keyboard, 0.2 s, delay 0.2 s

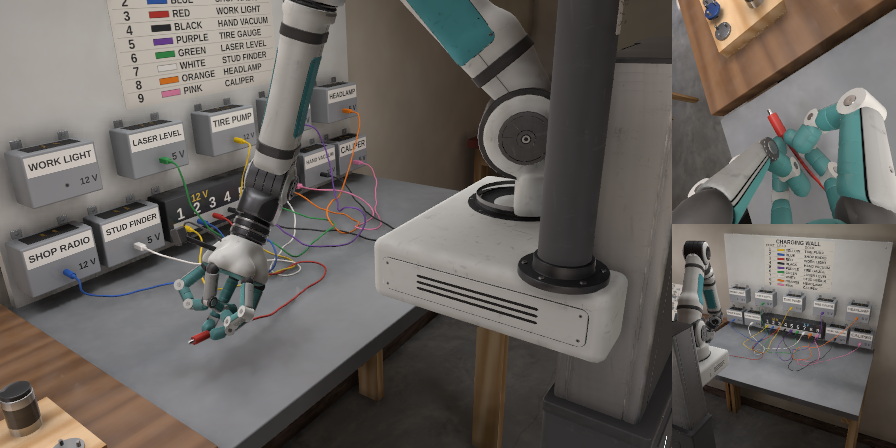R -215 454 748, -39 79 -47, 44 61 66, 14, tips 0 28 99, 25 -8 108, 8 1 140, -9 2 142, -25 -8 109. Base. Camera 526, -2 36 93, 100 5 0

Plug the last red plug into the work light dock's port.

> a10 r22 w10 i3 e7 j1 x14
